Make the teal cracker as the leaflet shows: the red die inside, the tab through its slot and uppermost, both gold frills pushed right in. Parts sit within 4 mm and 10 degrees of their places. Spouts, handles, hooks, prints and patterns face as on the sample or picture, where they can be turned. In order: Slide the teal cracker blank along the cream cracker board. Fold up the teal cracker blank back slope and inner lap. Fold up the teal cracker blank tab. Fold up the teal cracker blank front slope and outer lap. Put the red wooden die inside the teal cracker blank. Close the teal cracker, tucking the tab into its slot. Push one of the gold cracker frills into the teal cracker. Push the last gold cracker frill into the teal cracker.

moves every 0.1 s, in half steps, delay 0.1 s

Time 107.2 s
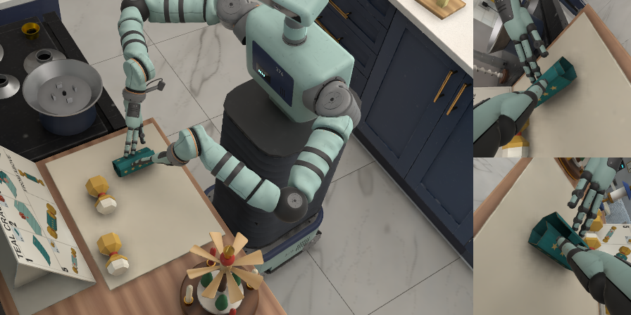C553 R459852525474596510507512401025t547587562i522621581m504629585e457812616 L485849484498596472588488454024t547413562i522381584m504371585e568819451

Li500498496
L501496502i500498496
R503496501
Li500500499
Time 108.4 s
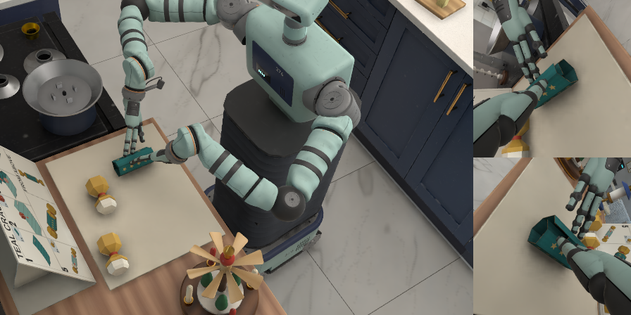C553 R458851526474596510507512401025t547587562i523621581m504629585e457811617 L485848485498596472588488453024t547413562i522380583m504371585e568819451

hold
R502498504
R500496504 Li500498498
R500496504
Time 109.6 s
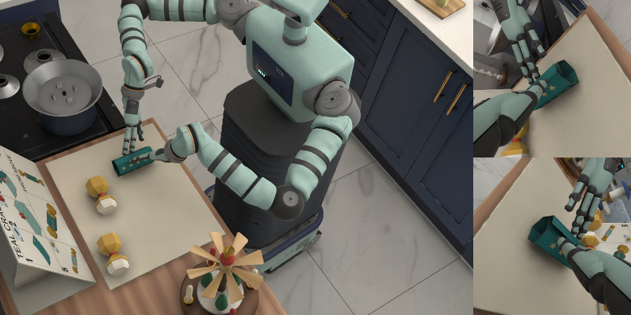C553 R457851527474596510507512401024t547587562i523620582m504629585e457811618 L484849486498596472588488454025t547413562i522380582m504371585e567819452

R502494504 L499500507
Ri500501499
Li501499498
hold
Li501499497
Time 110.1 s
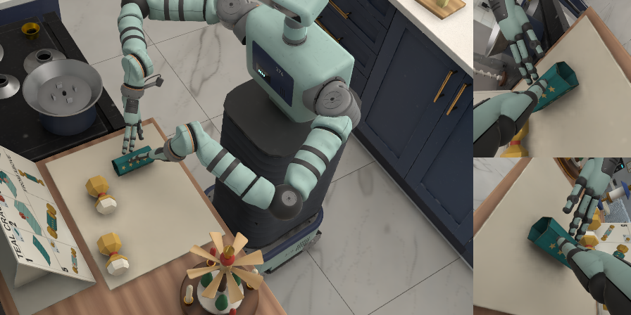C553 R457850527474596510507512401025t547587562i523621581m504629585e457811618 L483849487498596472588488454024t547413562i522381583m504371586e566820452

hold
R503494501 L504498498i502498497
L504500498i502498496
R502494499 Li502498496
Li501499496m499500500
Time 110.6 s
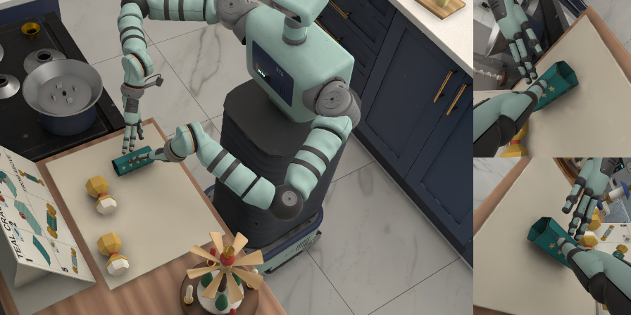C553 R457850527474596510507512401025t547587562i523621581m504629585e457810618 L483849487498596472588488453025t547413562i522380582m504371585e566820452

Li501498495
Li501498495m499501501
Li501498495m500501501
R501494506 L504492498i500501502
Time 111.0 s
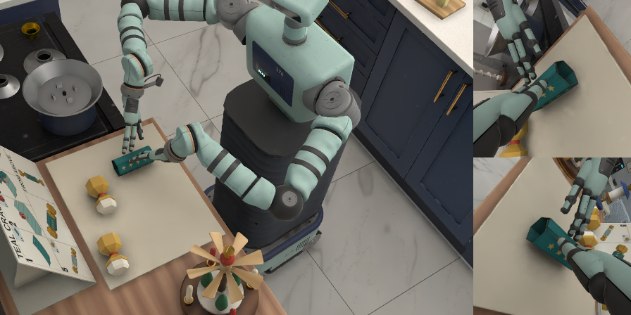C553 R457850527474596510507512401025t547587562i523621581m504629585e457810618 L483850487498596472588488453026t547413562i523378577m503370585e566820452

R498488510 L505488498i499502504m500501502
R493478514 L507480495m500500501
R491470519 L509472490i499502503
R495468513 L508468492i500501501m500500499
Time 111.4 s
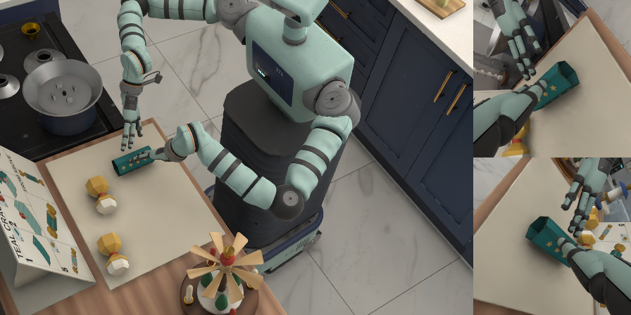C553 R456847529474596510507512401025t547587562i523621581m504629585e457808621 L484847486498596472588488453025t547413562i523379580m503371586e567817451

R500468504 L504468498i500500501m501500500
R502474499 L503474501
R502482499 L502480499m500501500
R503488501 Lm500500499
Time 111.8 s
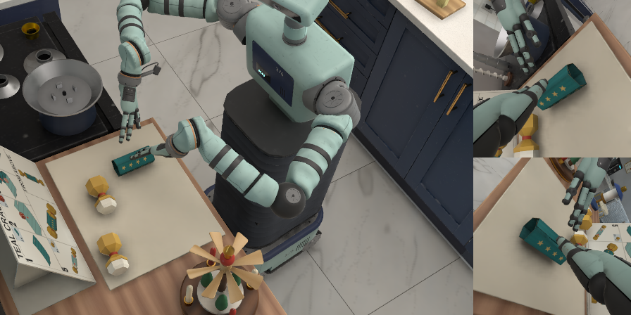C553 R455841530474596510507512401025t547587562i523621581m504629585e457805621 L485841485498596472588488453025t547413562i523379581m504372587e567814451

L503494501
Lm500501500
Lm500497496
Lm500496495
Lt508506503i499504504m500496495
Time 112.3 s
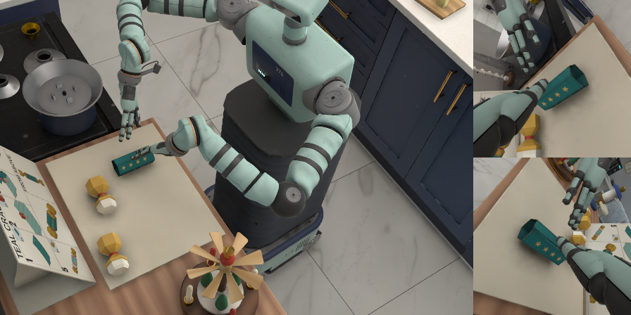C553 R455840530474596510507512401025t547587562i523621581m504629585e457804621 L485840485498596472588488453023t547413562i522379581m504374590e567813451

Lt519527516i498510510m500506504
Lt513552532i496523518m500519512
Lt486573538i496524517m500531514
Lt452576529m500530510
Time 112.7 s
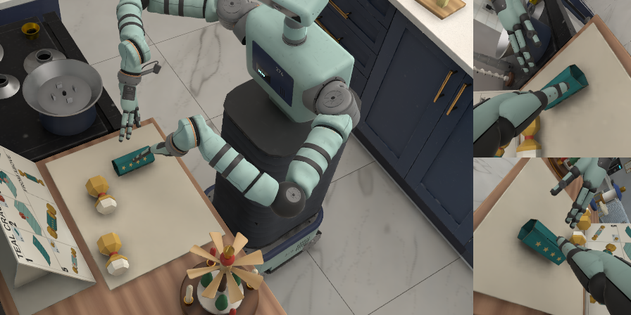C553 R455841530474596510507512401025t547587562i523621581m504629585e457804621 L485840485498596472588488453047t562455590i519398598m504392602e567813451

Lt452555513
Lt470528502i500507504
Lt487512497
Lt494505499
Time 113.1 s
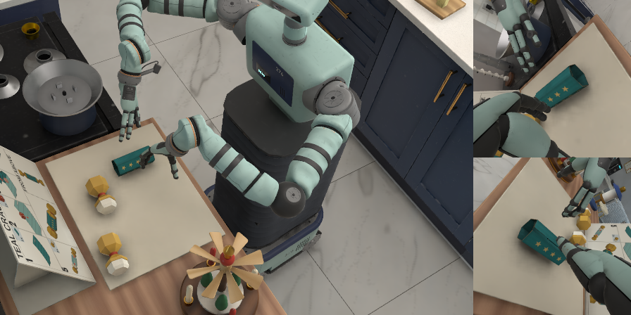C553 R455841530474596510507512401025t547587562i523621581m504629585e457804621 L485840485498596472588488453081t517507605i518409604m504410606e567813451

Ri500499501 Lt496504499
Rt509493504i499496505m500498502
Rt519472517i497487513m500489509
Rt512447532i496476519m500477516
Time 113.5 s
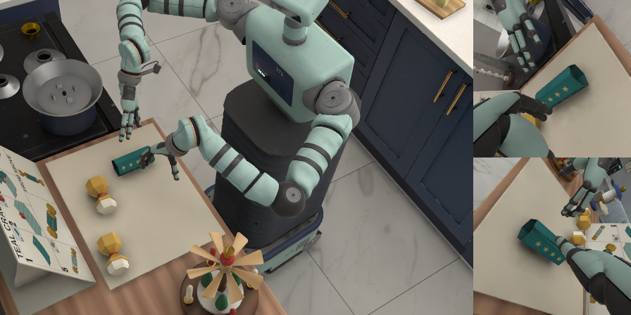C553 R455841530474596510507512401028t554581567i522617586m504626588e457804621 L485840485498596472588488453081t513511603i518411604m504410606e567813451

Rt485427538i496475518m500468516
Rt452424527i498481511m500473511
Rt456447513i499489505m500482505
Rt467470501m500491502
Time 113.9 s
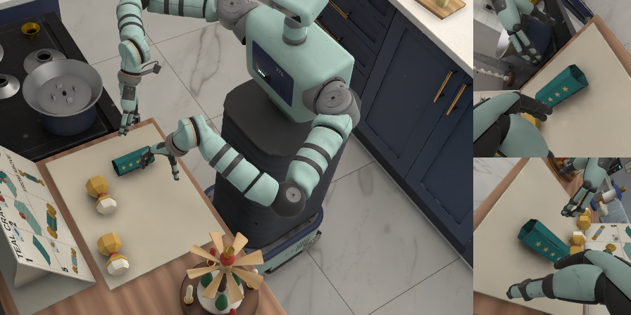C553 R455841530474596510507512401079t527501606i518592603m504594605e457804621 L485840485498596472588488453081t513511603i518411604m504410606e567813451

Rt487488497
Rt493495498
hold
hold
